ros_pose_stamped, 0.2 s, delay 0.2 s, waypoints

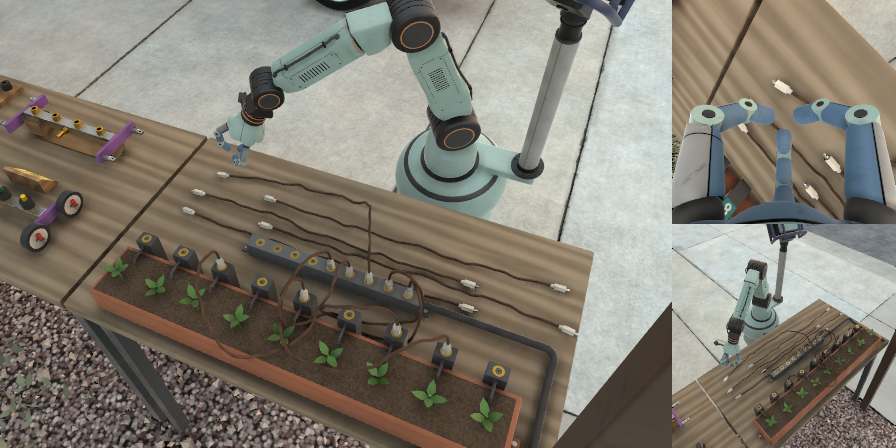R 276 -487 945, 9 -48 -88, -17 86 -48, 22, tips 0 -19 133, 17 10 133, -16 9 133. Base. Camera 1103 230 1908, -57 -30 -77, -42 90 -3
pose: {position: {x: 0.2762, y: -0.4874, z: 0.9445}, orientation: {x: -0.092, y: 0.964, z: -0.249, w: 0.021}}
gripper: {position: 0.0219}
thumb: {thumb_x: 0.0000, thumb_y: -0.0187, thumb_z: 0.1327}
index: {index_x: 0.0168, index_y: 0.0096, index_z: 0.1326}
middle: {middle_x: -0.0163, middle_y: 0.0093, middle_z: 0.1328}
base: {forward: 0.0000, left: 0.0000, turn_left: 0.000}

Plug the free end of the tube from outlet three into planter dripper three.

pose: {position: {x: 0.2776, y: -0.4968, z: 0.9179}, orientation: {x: -0.149, y: 0.945, z: -0.287, w: 0.043}}
gripper: {position: 0.0223}
thumb: {thumb_x: 0.0000, thumb_y: -0.0188, thumb_z: 0.1330}
index: {index_x: 0.0160, index_y: 0.0092, index_z: 0.1323}
middle: {middle_x: -0.0163, middle_y: 0.0090, middle_z: 0.1328}
base: {forward: 0.0001, left: 0.0008, turn_left: 0.000}
